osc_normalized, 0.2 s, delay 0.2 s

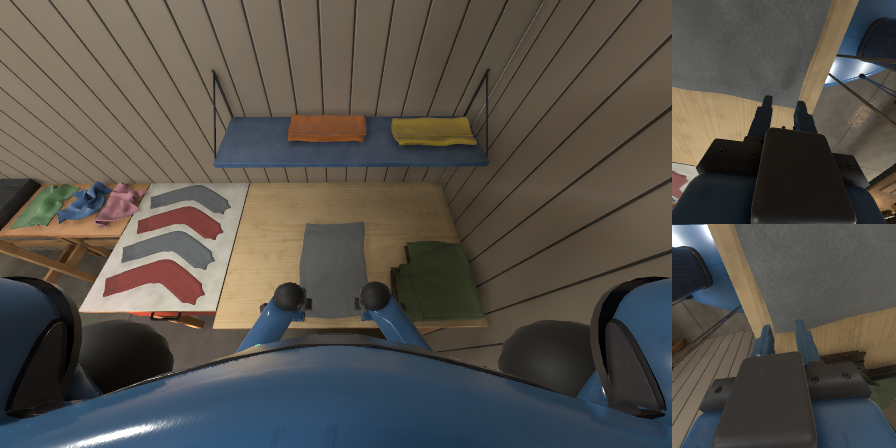R 263 -102 49, 8 -1 -100, 100 0 8, 33. L 261 121 49, 8 0 -100, -100 0 -8, 33. Base. Head 0 58. Camera 97 0 858, 53 0 -85, 0 -100 0

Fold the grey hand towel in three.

[-0.002, 0.000, -0.002, 0.000, 0.000, 0.000, 0.30, -0.003, 0.002, -0.002, 0.000, 0.000, 0.000, 0.30, 0.000, 0.000, 0.000, 0.000, 0.000]
